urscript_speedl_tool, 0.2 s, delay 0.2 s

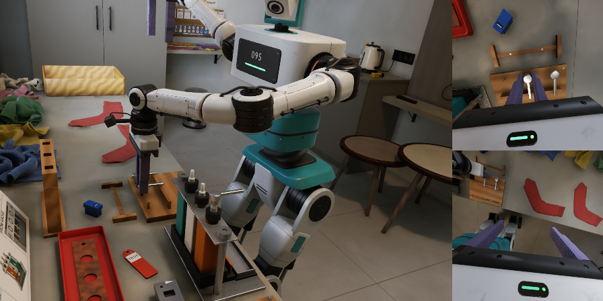R -197 167 1264, 0 100 0, -54 0 84, 128. L -180 537 928, -1 100 0, -43 0 90, 22. Base. Camera 1362, 4 40 92, 99 -10 0

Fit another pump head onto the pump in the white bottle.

speedl(in_tool([0.000, 0.000, 0.000, 0.00, 0.00, 0.00]), a=5) # right
rq_move(0) # right
speedl(in_tool([-0.009, -0.041, -0.182, 0.00, 0.00, 0.00]), a=5) # left
rq_move(255) # left
set_base([0.000, 0.000, 0.00])
